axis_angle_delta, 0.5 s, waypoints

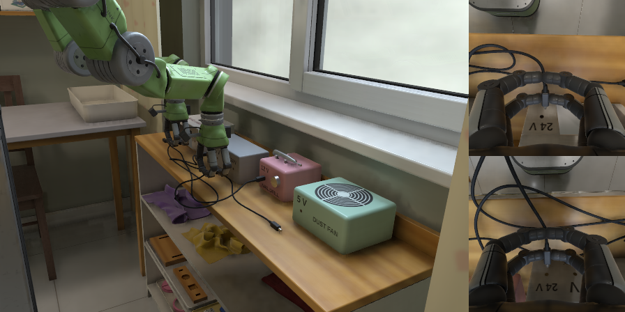R 410 -10 30, 0 0 -100, 0 100 0, 0, tips 18 -6 129, 18 4 129, -18 12 130, -18 -11 130. L 420 285 32, -1 0 -100, 1 100 0, 0, tips 18 1 129, 18 -12 129, -18 -13 130, -18 10 130. Base. Camera -24 -915 436, 46 83 -33, 88 -48 1

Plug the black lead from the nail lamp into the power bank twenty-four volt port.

right rotation: -0.30 -0.06 -0.95 0.3; thumb: 0.0 1.3 -1.1; index: 0.0 -2.2 -1.7; middle: 0.0 -2.3 -1.6; ring: 0.0 2.3 -1.7
left position: 0.9 -0.5 0.0; thumb: 0.0 -1.2 -1.0; index: 0.0 2.0 -1.3; middle: 0.0 2.5 -1.7; ring: 0.0 -2.3 -1.7
base: 0.0 0.0 0.0
